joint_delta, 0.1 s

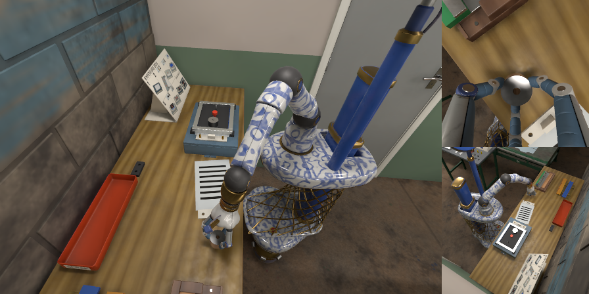R joints -37 41 14 90 -16 33 131, 462 436 890, 20 22 -95, 32 -94 -15, 43, tips 0 -28 146, 27 16 146, -26 15 146. Torso joints 519. Base. Camera 499 760 1612, -7 -73 -68, -100 6 3

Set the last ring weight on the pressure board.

R526412485616512432516485t500523489i470482483m528484485 B500500500
